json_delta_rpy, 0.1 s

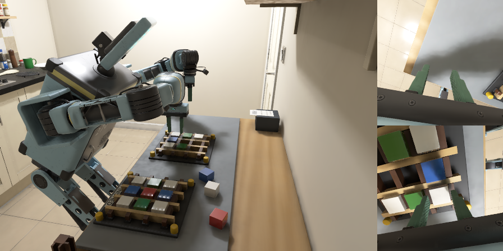R 405 52 931, 0 0 -100, -100 -1 0, 43. L 407 342 993, 0 0 -100, 22 -98 0, 43. Base. Camera 691 -970 1406, -20 90 -39, 98 22 0

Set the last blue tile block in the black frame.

{"right": {"position": {"x": 5.3, "y": -7.3, "z": 1.3}, "rotation": {"roll": 0.0, "pitch": 0.0, "yaw": -1.5}}}
